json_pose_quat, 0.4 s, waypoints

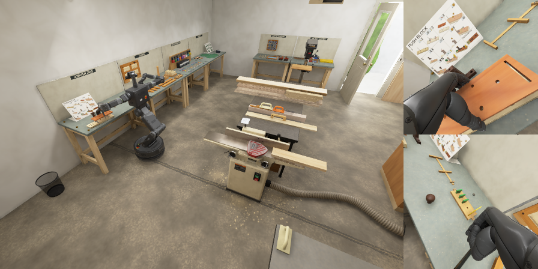R 336 -430 1067, 0 0 -100, 88 47 0, 0, tips 21 44 80, 17 48 125, 6 44 75, -10 40 67, -22 38 60. L 360 409 940, -1 0 -100, -100 9 1, 96, tips 15 10 124, 21 -101 125, 4 -101 125, -13 -101 122, -28 -95 107. Base. Camera -1996 1817 2289, 37 -71 -59, -89 -45 -1
{"right": {"position": [0.336, -0.430, 1.067], "rotation": [0.001, -0.513, -0.859, -0.001], "gripper": 0.000, "thumb": [0.021, 0.044, 0.080], "index": [0.017, 0.048, 0.125], "middle": [0.006, 0.044, 0.075], "ring": [-0.010, 0.040, 0.067], "little": [-0.022, 0.038, 0.060]}, "left": {"position": [0.360, 0.409, 0.940], "rotation": [0.002, 0.676, -0.737, -0.003], "gripper": 0.096, "thumb": [0.015, 0.010, 0.124], "index": [0.021, -0.101, 0.125], "middle": [0.004, -0.101, 0.125], "ring": [-0.013, -0.101, 0.122], "little": [-0.028, -0.095, 0.107]}, "base": [0.000, 0.000, 0.000]}

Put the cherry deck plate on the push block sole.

{"right": {"index": [0.018, 0.049, 0.125]}, "left": {"position": [0.359, 0.409, 0.931], "gripper": 0.081, "thumb": [0.016, -0.019, 0.127], "index": [0.020, -0.083, 0.127], "middle": [0.004, -0.093, 0.125], "ring": [-0.012, -0.095, 0.123]}}
